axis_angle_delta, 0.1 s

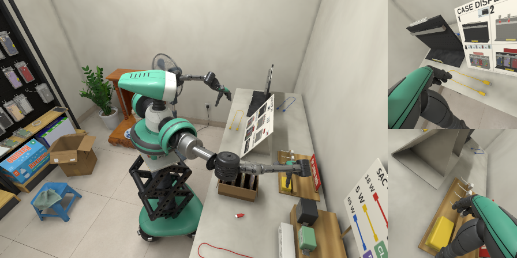R 458 -590 955, 0 0 -100, 76 65 0, 94, tips 15 -8 124, 21 101 125, 4 102 125, -12 102 122, -28 101 104. L 497 -11 1109, 0 0 -100, -100 0 0, 96, tips 15 12 123, 21 -106 124, 4 -106 125, -13 -107 122, -28 -104 102. Base. Camera -267 -895 1828, 39 67 -63, 84 -54 -5

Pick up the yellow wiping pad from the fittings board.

right position: 0.2 0.0 -0.8; rotation: 0.06 0.99 -0.15 0.1; thumb: 0.0 0.0 0.0; index: 0.0 0.0 0.0; middle: 0.0 0.0 0.0; ring: 0.0 0.0 0.0; little: 0.0 0.1 0.0
left position: 0.0 0.0 0.0
